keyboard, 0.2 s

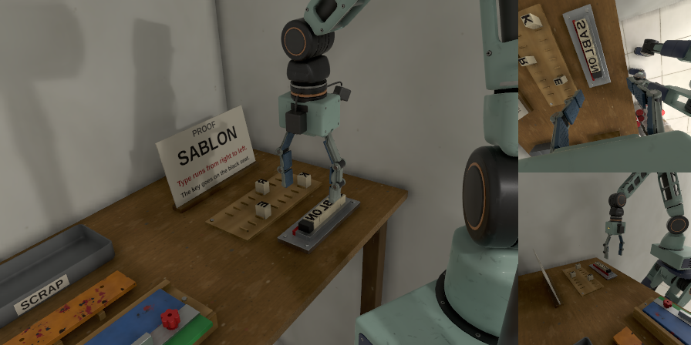R 69 417 737, 0 100 1, 77 1 -63, 97. Base. Camera 1400, -3 46 89, 100 7 0

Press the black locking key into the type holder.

> d5 r13 s10 z5
